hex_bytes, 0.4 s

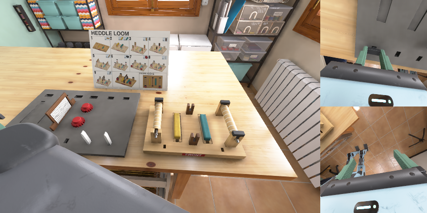R 449 204 0, 0 100 0, 91 0 -40, 110. L -598 434 287, 0 100 0, 100 0 -6, 35. Base. Head 24 45. Camera 473, 0 71 71, 100 0 0

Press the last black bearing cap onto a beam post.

800800800800800800000822AB4591800800800FFF800800800800800
